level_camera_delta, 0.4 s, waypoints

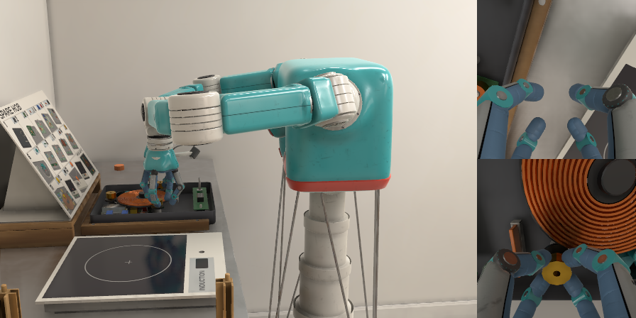R -230 431 1477, 1 100 1, -76 0 65, 20, tips 0 -16 123, 16 0 122, 0 18 122, -17 0 122. L -185 395 1208, 1 100 0, 95 0 -30, 36, tips 0 25 123, 25 0 123, 0 -25 123, -24 0 123. Base. Camera 1296, 0 24 97, 100 0 0

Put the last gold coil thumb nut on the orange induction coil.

R498501499501598499485t499517490i477501486m496476487r524501485 L500500500500500500501t500499500i500500500m500499500r500500500
